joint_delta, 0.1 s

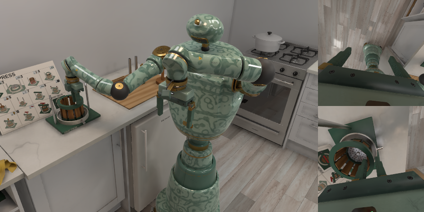R joints 75 3 69 86 58 140 50, 414 -552 147, 0 0 -100, 10 99 0, 24. L joints 130 23 -107 73 163 -121 89, 505 144 379, 0 0 -100, 0 -100 0, 110. Torso joints 396. Base. Camera 1154 562 894, -68 -51 -52, -61 79 2

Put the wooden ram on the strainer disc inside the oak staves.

R532481529572447489433516 L500500500501500500500500 B500500500
